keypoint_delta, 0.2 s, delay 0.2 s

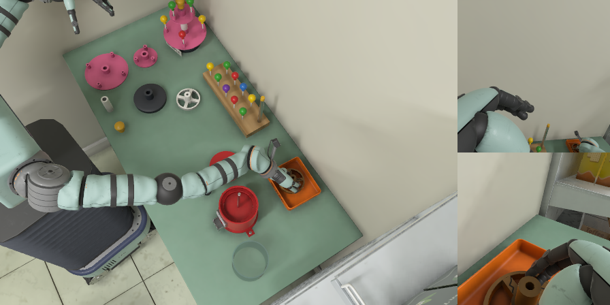R 212 1300 453, 45 84 30, 57 -1 -82, 35, tips 13 16 104, 18 63 105, 3 63 105. L -346 811 707, 51 53 -68, -81 2 -59, 81, tips 13 10 103, 18 -89 104, 3 -89 105. Camera 1335, 0 92 39, 100 0 0

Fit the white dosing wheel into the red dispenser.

R498499500498499503503499496t500500500i500500500m500499500 L500500500500500500500500500
